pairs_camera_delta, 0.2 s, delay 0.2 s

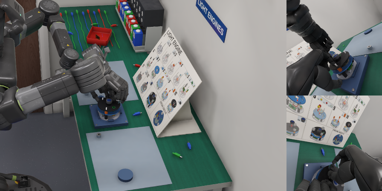R -104 16 1886, -6 81 58, 95 23 -22, 12, tips 15 28 124, 15 66 126, 7 44 71, -10 39 64, -21 39 59. L -172 12 1922, 39 87 29, -74 10 66, 28, tips 15 -17 125, 15 -77 125, 6 -44 75, -10 -40 66, -21 -39 60. Base. Camera 1246, 8 -79 -60

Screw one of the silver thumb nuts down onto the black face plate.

R: position x=+1 y=+0 z=+0 rotation rx=+0.0 ry=+0.2 rz=+0.2 grip=-9 thumb thumb_x=+0 thumb_y=+5 thumb_z=+0 index index_x=+1 index_y=-8 index_z=+0 middle middle_x=-1 middle_y=+0 middle_z=+3 ring ring_x=+0 ring_y=+0 ring_z=+1 little little_x=+0 little_y=+0 little_z=+0 | L: position x=+0 y=+2 z=+2 rotation rx=+0.3 ry=-0.4 rz=+0.4 grip=-3 thumb thumb_x=+0 thumb_y=+0 thumb_z=+0 index index_x=+1 index_y=+5 index_z=+0 middle middle_x=+0 middle_y=+0 middle_z=+0 ring ring_x=+0 ring_y=+0 ring_z=+0 little little_x=+0 little_y=+0 little_z=+0
